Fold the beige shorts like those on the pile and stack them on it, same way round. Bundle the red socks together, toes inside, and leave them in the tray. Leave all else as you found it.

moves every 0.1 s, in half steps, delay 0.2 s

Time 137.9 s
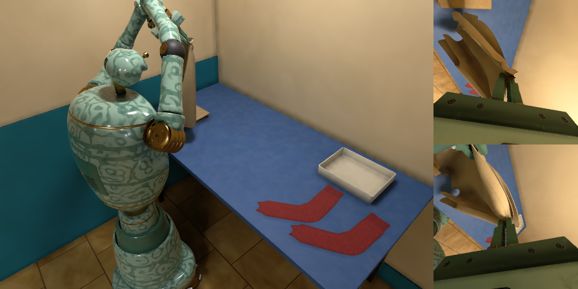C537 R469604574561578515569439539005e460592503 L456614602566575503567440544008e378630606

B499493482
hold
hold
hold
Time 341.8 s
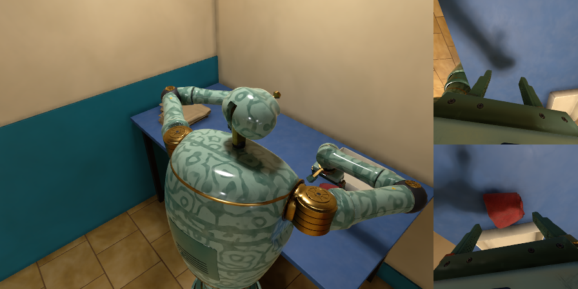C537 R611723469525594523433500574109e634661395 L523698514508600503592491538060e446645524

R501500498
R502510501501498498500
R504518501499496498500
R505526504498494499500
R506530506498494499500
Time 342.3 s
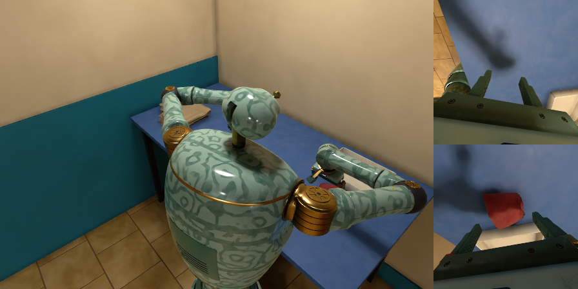C537 R611724469525594523432500574109e634662395 L523698514508600503592491538060e446645524

R508536507499496498500
R508538507501496498500
R508538507
R508538507
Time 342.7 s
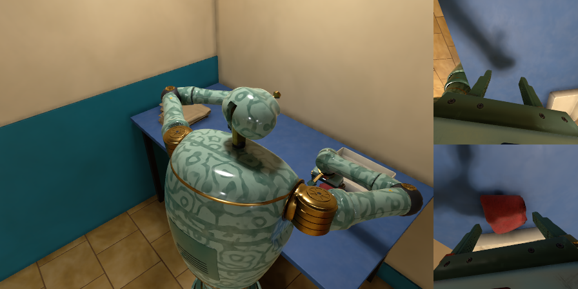C537 R613732471526594522430502571109e632666396 L523698514508600503592491538060e446645524

R510536507
R510532507
R506526506
R505522506
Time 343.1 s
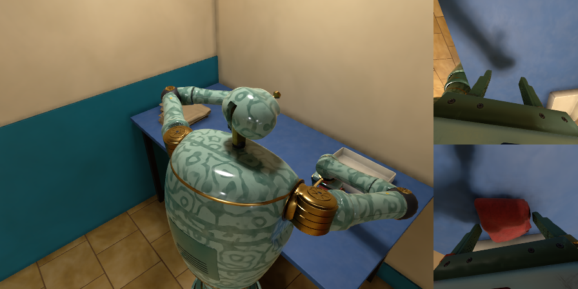C537 R615740472525594523429502571109e631671396 L523698514508600503592491538060e446645524

R503512503
hold
hold
hold
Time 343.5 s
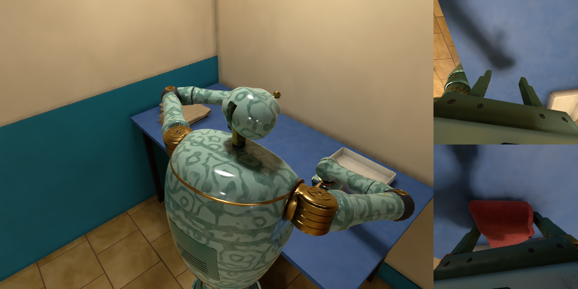C537 R616743473525594523429502571109e630672397 L523698514508600503592491538060e446645524

hold
R500500500
hold
R500502500
hold
R500502500
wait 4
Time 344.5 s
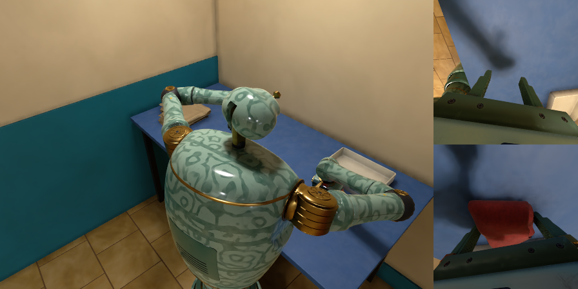C537 R616743473525594523429501571109e630673397 L523698514508600503592491538060e446645524

R500500500499502498497
hold
R500500500499502498497
hold
R502500499500500500497
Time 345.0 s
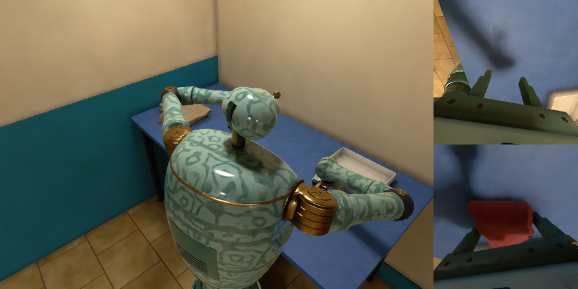C537 R616743473526594523430502571104e630673397 L523698514508600503592491538060e446645524

hold
R501500498498500499497
hold
R500500500500500500497
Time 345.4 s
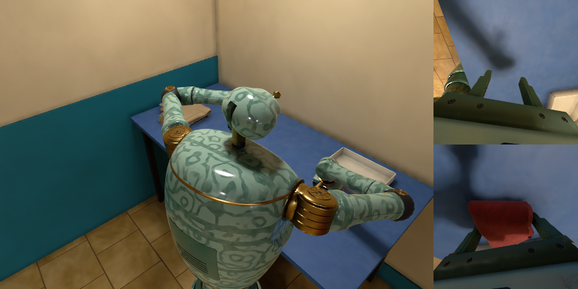C537 R616743473526594523430502571098e630673397 L523698514508600503592491538060e446645524

hold
R501500498500500500497
hold
R500500500501500498497
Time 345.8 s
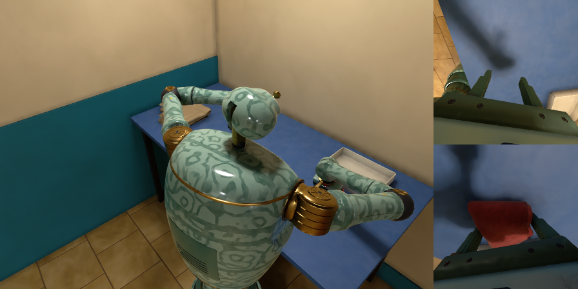C537 R616743473526594523430502571092e630673397 L523698514508600503592491538060e446645524

hold
R500500500500500500497
hold
R501500498498500499497
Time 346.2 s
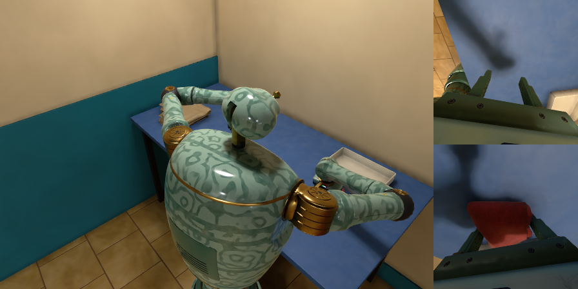C537 R616743473526594523430502571086e630673397 L523698514508600503592491538060e446645524

hold
R500500500500500500497
hold
R501500498500500500497
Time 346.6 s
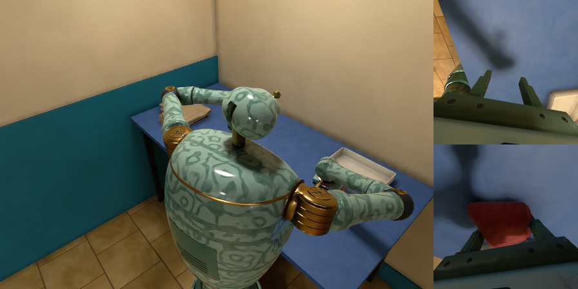C537 R616743473526594522430502571080e630672397 L523698514508600503592491538060e446645524

hold
R500500500500500500497
hold
R500500500501500498497
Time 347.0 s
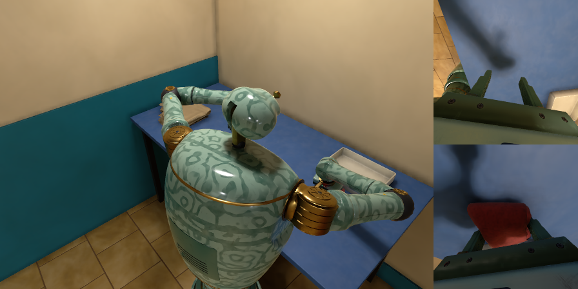C537 R616743473526594523430502571075e630673397 L523698514508600503592491538060e446645524

hold
R498500499500500500497
hold
R501500498500500500497
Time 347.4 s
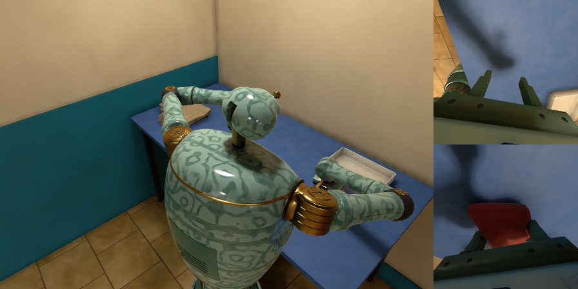C537 R616743473526594523430502571069e630673397 L523698514508600503592491538060e446645524

hold
R501500498500500500497
R498494499
R498482499500500500497
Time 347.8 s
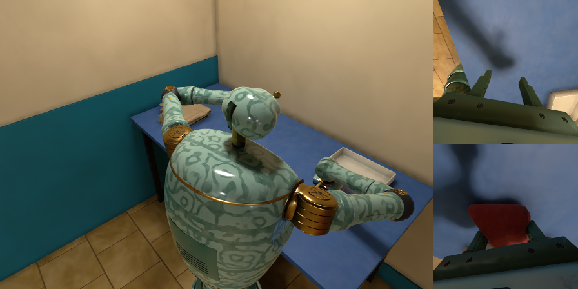C537 R616743473526594523430502571064e630673397 L523698514508600503592491538060e446645524

R498468499
R499462498500500500497
R498460499
R498458499
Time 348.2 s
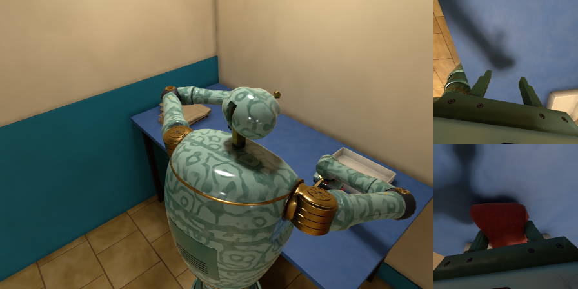C537 R616738473526594523430502571058e631670397 L523698514508600503592491538060e446645524

R500456500
R503450503
R510444509
R516442515500500500503
